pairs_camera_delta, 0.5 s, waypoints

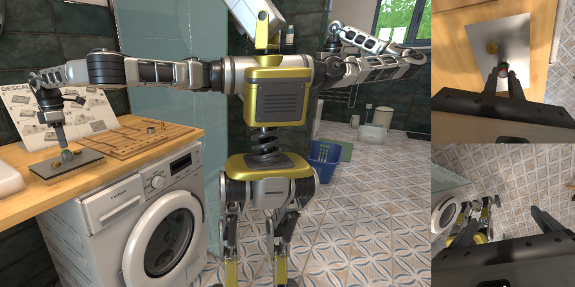R 487 -270 988, 2 93 37, 100 -4 5, 110. L -520 -2 773, 2 93 37, 55 30 -78, 21. Base. Camera 1257, -2 -93 -37

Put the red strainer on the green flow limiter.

R: position x=+1 y=+0 z=-1 rotation rx=+0.0 ry=+0.2 rz=+0.1 | L: position x=+0 y=+20 z=+8 rotation rx=+0.0 ry=-0.1 rz=+0.0 grip=-21 | base forward=+0 left=+0 turn_left=+0.0
